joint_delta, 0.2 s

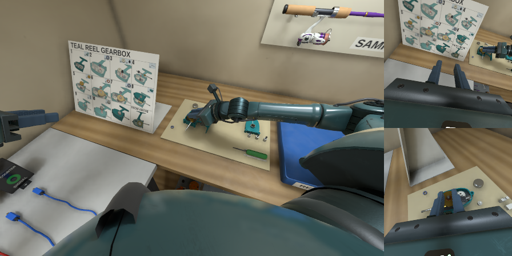R joints 52 63 -75 112 -141 24 33, 526 -186 53, 69 50 -53, 59 -81 0, 19. L joints 27 54 -6 134 -112 76 13, 448 208 242, 67 -48 -57, -58 -81 0, 30. Torso joints 349. Base. Head -20 49. Camera 103 -27 475, 62 -23 -75, -35 -94 0

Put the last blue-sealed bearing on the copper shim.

R530504491513535528477500 B500500500
